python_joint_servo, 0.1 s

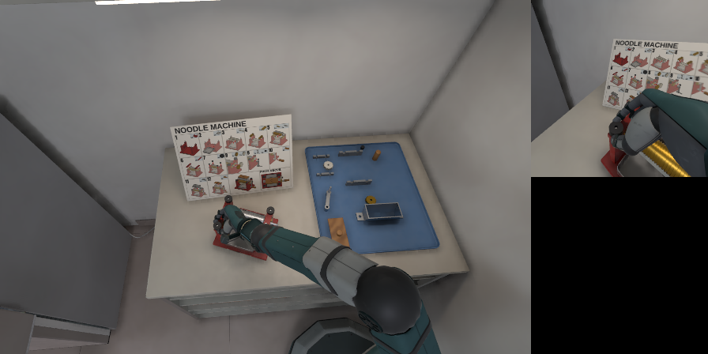R joints -10 30 108 -9 53, 687 150 135, 30 54 -78, 87 -49 0, 8, tips 7 32 122, 19 65 126, 6 45 63. Torso joints 567. Base. Camera 306 237 1012, 43 -31 -85, -58 -81 0
arm.servo_j([-0.180, 0.521, 1.886, -0.162, 0.925])
arm.gripper.move(0.008)
arm.move_thumb(0.007, 0.032, 0.122)
arm.move_index(0.019, 0.065, 0.126)
arm.move_middle(0.006, 0.045, 0.063)
torso.move(0.567)
base.move(0.000, 0.000, 0.000)

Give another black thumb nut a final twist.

arm.servo_j([-0.180, 0.520, 1.886, -0.160, 0.925])
arm.gripper.move(0.005)
arm.move_thumb(0.006, 0.031, 0.122)
arm.move_index(0.017, 0.066, 0.126)
